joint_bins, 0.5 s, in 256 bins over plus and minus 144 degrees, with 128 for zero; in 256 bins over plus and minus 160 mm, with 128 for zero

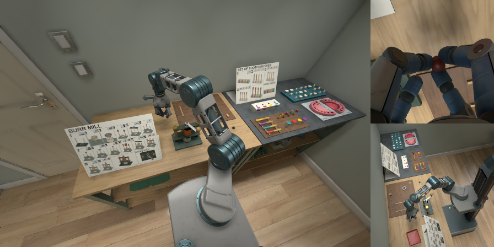R joints 29 -55 39 72 -1 70 86, 626 129 958, -1 0 -100, 51 -86 0, 3, tips 0 -10 156, 24 0 157, 0 12 156, -33 0 154. Torso joints 594. Base. Head -15 50. Camera 15 143 1562, 62 -17 -76, -26 -97 0

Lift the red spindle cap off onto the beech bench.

127 128 139 127 128 118 128 0 128 128 128 128 128 128 128 128 128 128 128 128 128 128 128 128 128 128
